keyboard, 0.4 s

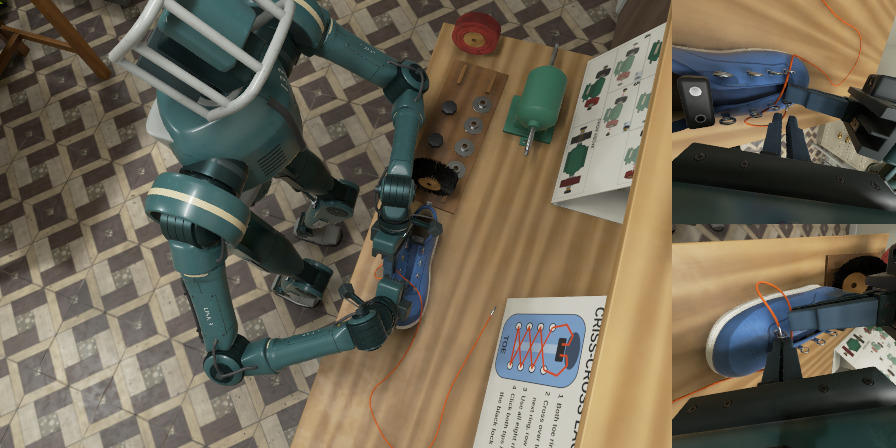R 35 1160 248, 35 76 55, 21 -64 74, 2. L 8 1147 283, -9 83 -55, -41 -53 -74, 8. Base. Camera 1252, -9 94 32, 100 10 0

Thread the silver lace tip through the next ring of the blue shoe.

R> x2 L> a1 r5 w4
